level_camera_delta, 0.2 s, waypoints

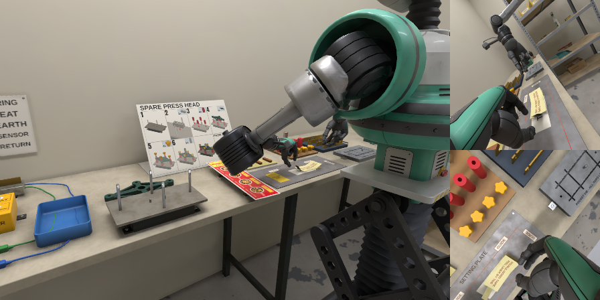R 451 307 1122, -63 65 -43, 53 76 37, 14, tips 15 32 124, 24 61 125, 6 61 126, -10 40 66, -21 40 59. L 282 365 1011, 36 89 27, -67 45 -59, 13, tips 15 -28 125, 15 -67 125, 6 -44 74, -10 -40 66, -21 -39 60. Base. Camera 424, 1 31 95, 100 -3 0

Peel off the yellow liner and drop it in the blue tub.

R500500500500500500501t499500500i500500500m500501499r500500500l500500500 L522507515499501502501t500500500i500500500m500500500r500500500l500500500 B500499500
